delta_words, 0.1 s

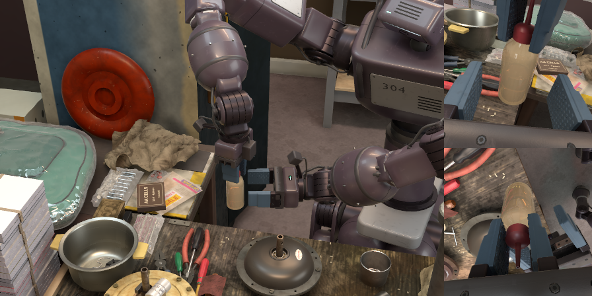R 16 887 1196, 0 100 1, 46 -1 89, 24. L 59 930 1195, -100 1 2, 2 -1 100, 72. Camera 1072, -1 56 83, 100 1 0

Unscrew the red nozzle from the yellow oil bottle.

R right 0 tipaway 0 close 4 L left 6 up 1 close 3
